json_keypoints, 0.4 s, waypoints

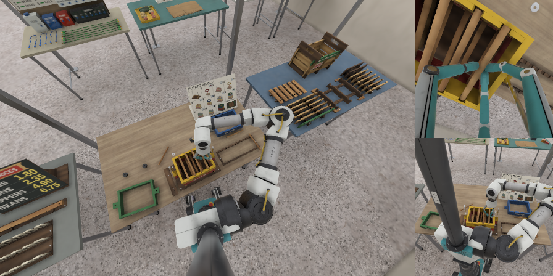R 380 -73 173, 0 0 -100, 20 -98 0, 8, tips 0 -16 200, 7 4 199, -5 4 199. Base. Camera 97 -23 1053, 42 -11 -90, -26 -97 0
{"arm": {"points": [380.2, -73.6, 292.5, 377.0, -59.7, 172.5, 382.6, -87.3, 172.5], "thumb": [0.0, -16.4, 199.7], "index": [6.9, 4.5, 199.5], "middle": [-5.1, 4.4, 199.5]}, "base": [0.0, 0.0, 0.000]}

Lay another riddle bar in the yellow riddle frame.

{"arm": {"points": [380.1, -74.2, 290.7, 378.0, -64.4, 170.7, 381.9, -84.0, 170.7], "thumb": [0.0, -11.4, 198.1], "index": [5.8, 0.8, 198.7], "middle": [-3.1, 0.2, 198.1]}, "base": [0.0, -0.2, 0.000]}
